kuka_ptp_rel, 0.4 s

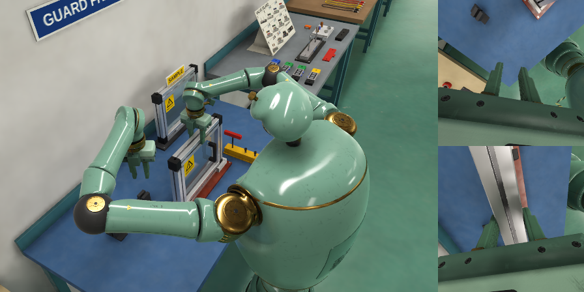R joints 106 15 -103 79 -108 99 -75, 523 -52 283, 0 0 -100, -96 -29 0, 40. L joints 122 57 -99 113 -112 119 152, 418 268 390, 0 0 -100, -69 -73 0, 28. Torso joints 357. Base. Camera -330 645 1201, 54 -52 -66, -70 -72 -1

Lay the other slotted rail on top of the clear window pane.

R: PTP_REL {A1 -0.53, A2 -0.14, A3 -0.15, A4 -0.16, A5 -0.18, A6 -0.49, A7 0.22}
R: GRIP(29.5)
L: PTP_REL {A1 -0.07, A2 0.04, A3 -0.02, A4 0.00, A5 -0.03, A6 -0.06, A7 -0.02}
